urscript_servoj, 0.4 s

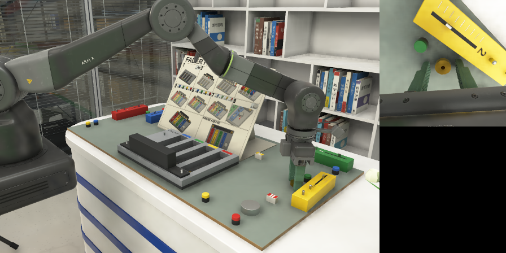R joints 36 78 35 0 67 9, 607 -476 24, -1 0 -100, -70 -71 1, 43. Torso joints 449. Base. Camera -119 -880 465, 62 70 -34, 75 -67 -1
servoj([0.6239, 1.3530, 0.6190, -0.0069, 1.1719, 0.1601])
rq_move(156)
set_torso([0.449])
set_base([0.000, 0.000, 0.0000])

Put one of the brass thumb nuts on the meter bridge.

servoj([0.6248, 1.3541, 0.6168, -0.0070, 1.1694, 0.1650])
rq_move(248)
set_base([0.000, 0.000, -0.0001])
